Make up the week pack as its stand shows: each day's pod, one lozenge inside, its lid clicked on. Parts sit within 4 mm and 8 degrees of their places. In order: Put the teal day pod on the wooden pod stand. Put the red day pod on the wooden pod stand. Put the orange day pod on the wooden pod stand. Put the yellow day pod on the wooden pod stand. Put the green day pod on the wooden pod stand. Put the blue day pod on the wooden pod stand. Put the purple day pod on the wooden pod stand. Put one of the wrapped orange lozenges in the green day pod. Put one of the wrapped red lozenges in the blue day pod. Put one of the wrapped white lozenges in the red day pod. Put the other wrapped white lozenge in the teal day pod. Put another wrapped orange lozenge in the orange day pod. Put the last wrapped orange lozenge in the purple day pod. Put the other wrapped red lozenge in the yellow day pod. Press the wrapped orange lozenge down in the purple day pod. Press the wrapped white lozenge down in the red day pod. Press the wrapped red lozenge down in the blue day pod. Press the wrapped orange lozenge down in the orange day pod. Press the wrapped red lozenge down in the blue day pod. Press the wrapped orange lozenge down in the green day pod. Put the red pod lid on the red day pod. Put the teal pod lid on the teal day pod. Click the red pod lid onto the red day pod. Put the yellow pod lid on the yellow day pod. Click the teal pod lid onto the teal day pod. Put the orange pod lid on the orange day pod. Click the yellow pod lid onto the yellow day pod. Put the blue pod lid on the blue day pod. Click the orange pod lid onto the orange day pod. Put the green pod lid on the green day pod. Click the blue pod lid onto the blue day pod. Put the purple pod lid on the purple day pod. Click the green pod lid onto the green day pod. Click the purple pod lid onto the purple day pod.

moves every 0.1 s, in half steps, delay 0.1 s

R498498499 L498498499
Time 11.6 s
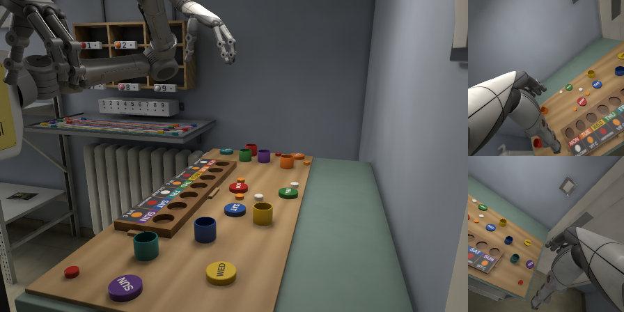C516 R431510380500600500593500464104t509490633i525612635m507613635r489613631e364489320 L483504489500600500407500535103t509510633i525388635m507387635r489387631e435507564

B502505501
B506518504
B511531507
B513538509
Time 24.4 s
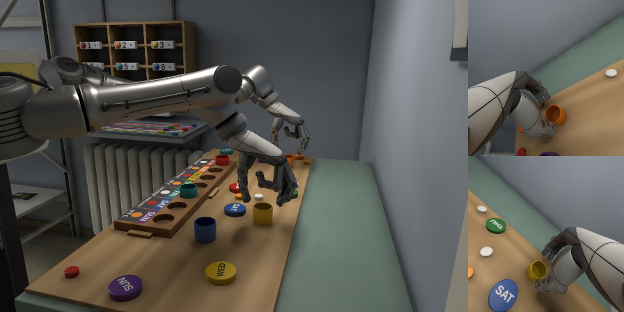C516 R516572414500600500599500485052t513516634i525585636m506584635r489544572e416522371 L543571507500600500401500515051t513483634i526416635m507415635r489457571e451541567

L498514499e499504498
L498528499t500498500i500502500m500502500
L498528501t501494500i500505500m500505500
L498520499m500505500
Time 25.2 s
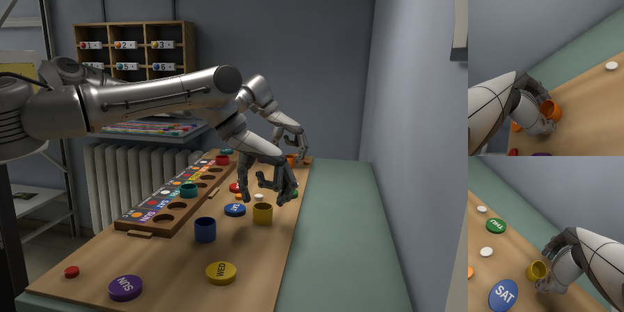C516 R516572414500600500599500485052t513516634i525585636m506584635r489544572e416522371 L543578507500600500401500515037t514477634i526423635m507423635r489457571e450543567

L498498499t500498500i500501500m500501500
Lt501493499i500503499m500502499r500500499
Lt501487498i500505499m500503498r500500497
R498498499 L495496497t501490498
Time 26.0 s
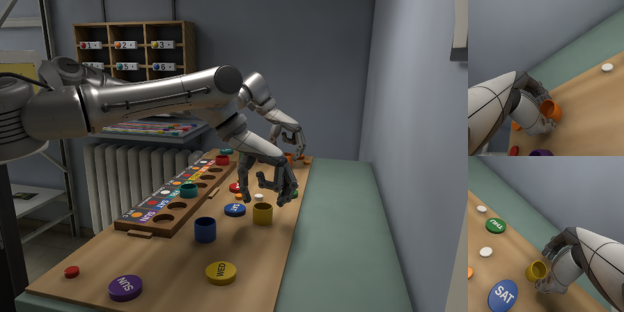C516 R516572414500600500599500485052t513516634i525585636m506584635r489544572e416522371 L539574505500600500401500516035t514475634i526423635m507424635r489457566e449542570

L416446469500506500500t501489498m500505499r500499497
L410458464500508500500t501488498i499507499r500499497
L408476463501506502500t501488498
L408492463499506502500t501488498r500499498e493500510
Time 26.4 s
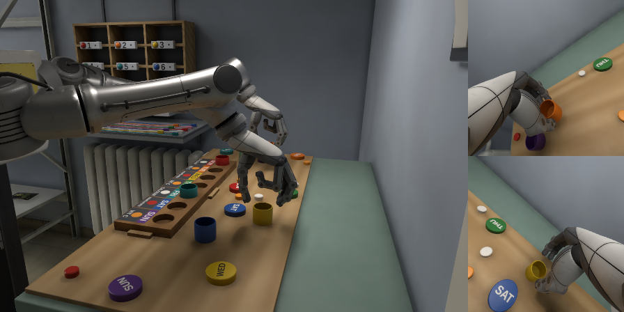C516 R516572414500600500599500485052t513516634i525585636m506584635r489544572e416522371 L521564498501600500402501520035t514475634i526423635m507425635r489456563e446540575

L406498463499508502500t501488498
L406498465501508502500t501488498r500499499
L410500464501506502500t500488498r500498499
L415506465501506502500t500488498
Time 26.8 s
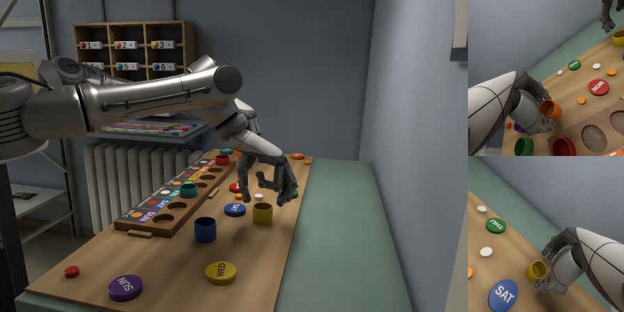C516 R516572414500600500599500485052t513516634i525585636m506584635r489544572e416522371 L501564491501600500403501525035t514475634i526423636m507425635r489455561e445542577

L431520472501506502500t500488498
L453532481t500488497
L474532489t500488497
L488524495501502502500t500488497
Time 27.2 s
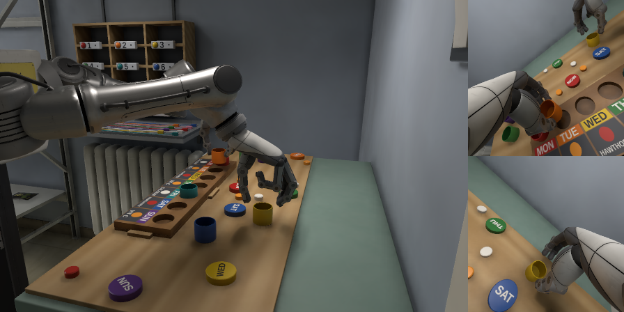C516 R516572414500600500599500485052t513516634i525585636m506584635r489544572e416522371 L488569486501600500404501528035t514475634i526423636m507425635r489453560e443546576

Lt500488498
L498502499t500488498
Lt500488498
Lt500488498
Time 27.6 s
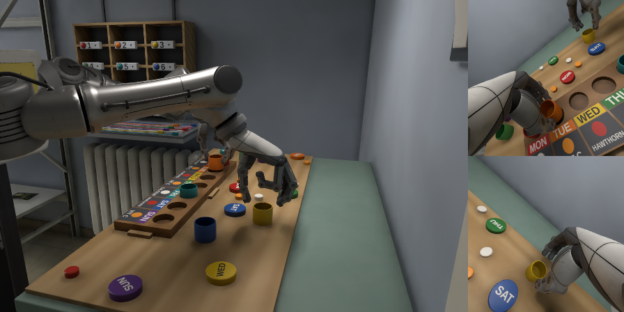C516 R516572414500600500599500485052t513516634i525585636m506584635r489544572e416522371 L488572485500600500404500529035t514475634i526423636m507425635r489453560e443547576

R498500499 Lt500488498
R498512499 L496500499t500488497
R498526499t500502500i500497500m500498500 L494502500t500488497
R497526497t501505500i500494500m500495500 L494506500t500488497
R497520497t501505500 L496508501t500489498
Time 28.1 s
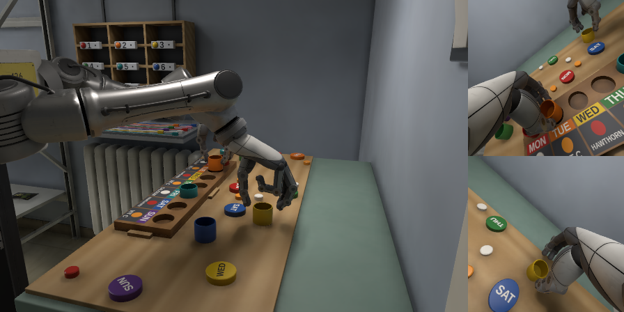C516 R516576414500600500599500486050t513517634i525583636m506583635r489544572e416524371 L487573485500600500404500529035t514475634i526423636m507425635r489453560e443548576

R498512499t501505500i500494500m500495500 L498512499t500489498
Rt501504500i500493500m500495500 L498514499t500491499i499505499m500504499
Rt501504500i500493500m500495500 L498512499t500497500i500502500m500501500
Rt500499500i500498499m500495500 Lt500500499i500499500m500499500
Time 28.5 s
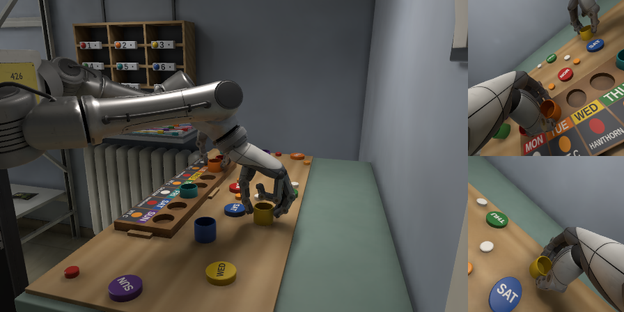C516 R516578414500600500599500485038t514522634i525576636m506576635r489544572e416525371 L487576485500600500404500529035t514476634i526423636m507425635r489453560e442550576

Rm500495500 L498500499t500500499
Rm500495500 L498496499t500500499i500499500m500499500
Rt501506499i500497500m500500499r500500499 L498482499t500501500i500499500m500499500
R496496499t501512498i500494499m500499498r500500498 L498466501500498500500t500503500i500497500m500497500
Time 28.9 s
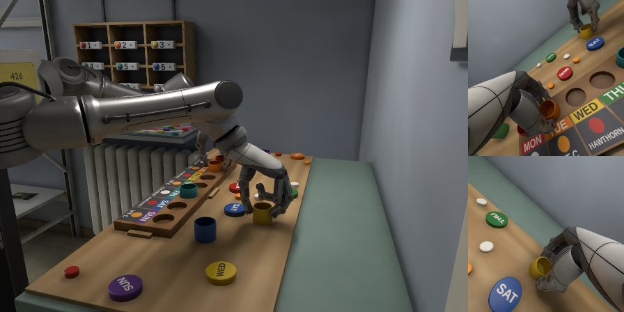C516 R516578414500600500599500485037t514520634i525575635m506572636r489544572e416525371 L487576485500600500404500529038t514477634i526422636m507423635r489453560e442549576

R492484507t501512498r500500497 L502460506500494500500t499506501i500494500m500493500r500501503
R485468519t501509499m500497499r500500497 L506464515500490500500m500493500r500503506
R473460541500498500500t501508499r500500497e504486505 L516478533500482500500r500503507
R460460562500496500500t501508499r500500497e504488507 L524490547500472500500t500501500r500502507
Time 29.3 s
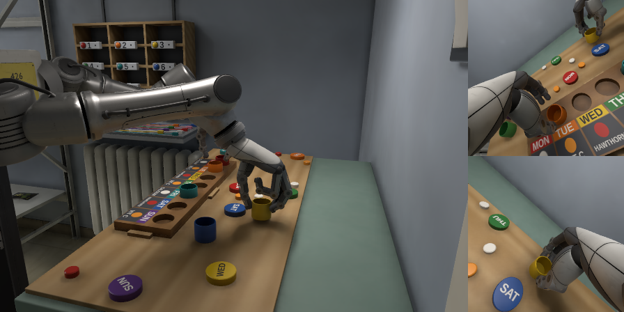C516 R514574417500600500599500486035t514523634i526575635m506573634r489544568e416523371 L489569488500600500403500523050t513483634i526416636m507416636r489455564e443545577

R452472579500494500500t501509499i499494499r500500497e506496513 L531496556500466500500
R448488584t501511498r500501497 L534498559502464499500r500500503
R444498587501496502500t501512498i499493499m500497500r500501497 L535500561502462499500r500500502
R447498589501494502500t501512498i499492498m500496499r500501497 L534498559502462499500e497490509
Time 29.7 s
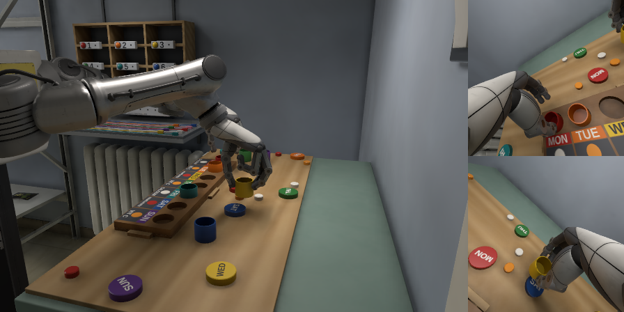C516 R504569435501600500599499489035t514523634i526575636m506573635r489544564e418521374 L496568501500600500400500497051t513483634i526416636m507415636r489457570e441544581

R447498589500494500500t501512498r500501497 L532498559501462498500
R444498587500496500500t501511498 L532496559501462498500
R444498587501494502500t501512498r500501498 L534496559500464500500
R448498584501494502500 L533498557500464500500
